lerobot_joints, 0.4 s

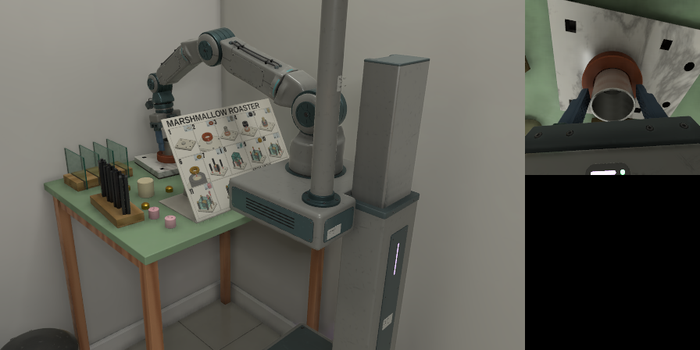R joints -7 65 -9 57 8 67 -9, 705 26 79, -14 -2 -99, 13 -99 0, 68. Torso joints 593. Base. Camera -675 960 617, 65 -67 -37, -71 -70 2
{"j1.pos": -6.6, "j2.pos": 64.8, "j3.pos": -8.6, "j4.pos": 57.2, "j5.pos": 7.5, "j6.pos": 66.6, "j7.pos": -8.8, "grip.pos": 62, "t1.pos": 592.7, "forward.pos": 0.0, "left.pos": 0.0, "turn_left.pos": 0.0}

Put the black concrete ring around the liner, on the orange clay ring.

{"j1.pos": -7.2, "j2.pos": 61.3, "j3.pos": -10.8, "j4.pos": 58.2, "j5.pos": 9.1, "j6.pos": 69.1, "j7.pos": -10.2, "grip.pos": 62, "t1.pos": 592.8, "forward.pos": 0.0, "left.pos": 0.0, "turn_left.pos": 0.0}
